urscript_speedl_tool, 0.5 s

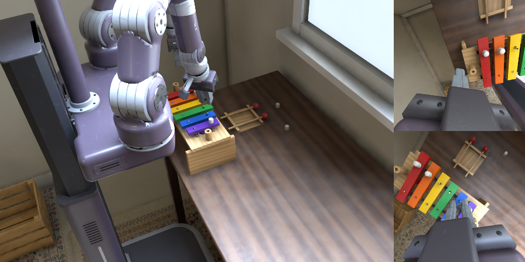R -51 812 1099, 11 95 28, 93 0 -36, 15. L -146 810 1331, 0 100 0, -6 0 -100, 0. Base. Camera 1743, -7 65 76, 100 10 0

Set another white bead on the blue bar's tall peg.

speedl(in_tool([-0.009, -0.001, 0.037, -0.03, -0.01, 0.03]), a=5) # right
rq_move(255) # right
speedl(in_tool([0.000, 0.001, 0.000, 0.00, 0.00, 0.00]), a=5) # left
rq_move(255) # left
set_base([0.000, 0.000, 0.000])
